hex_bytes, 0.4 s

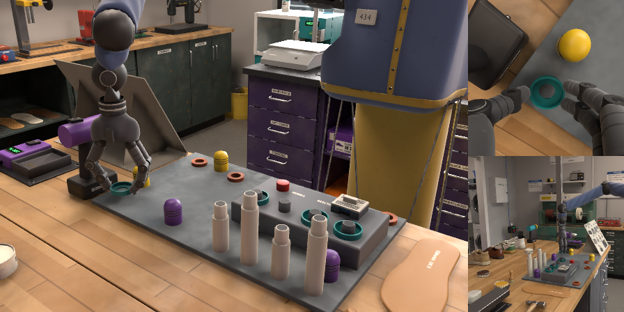R -272 495 988, 0 100 -1, 100 0 -3, 48, tips 0 -36 176, 15 35 178, -15 34 178. Base. Camera 1428, 0 39 92, 100 0 0

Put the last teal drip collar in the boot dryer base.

6D8B605E880480B6DEC8B800800800800800800800800800800800800
